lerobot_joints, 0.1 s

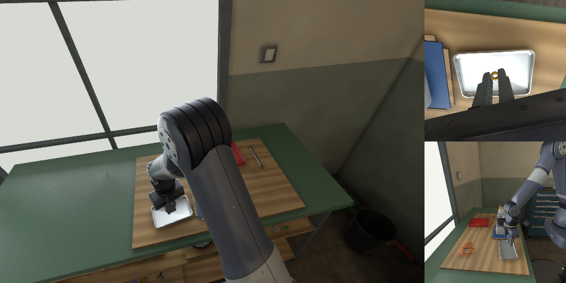R joints -25 45 93 0 43 3, 455 188 67, -1 0 -100, -38 92 0, 12. Torso joints 543. Base. Camera 23 134 757, 73 -18 -65, -24 -97 0
{"j1.pos": -25.3, "j2.pos": 44.5, "j3.pos": 93.0, "j4.pos": 0.2, "j5.pos": 43.0, "j6.pos": 2.7, "grip.pos": 11, "t1.pos": 543.3, "forward.pos": 0.0, "left.pos": 0.0, "turn_left.pos": 0.0}

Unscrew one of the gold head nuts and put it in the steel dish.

{"j1.pos": -25.3, "j2.pos": 47.8, "j3.pos": 92.8, "j4.pos": 0.3, "j5.pos": 39.9, "j6.pos": 14.6, "grip.pos": 0, "t1.pos": 543.4, "forward.pos": 0.0, "left.pos": 0.0, "turn_left.pos": 0.0}
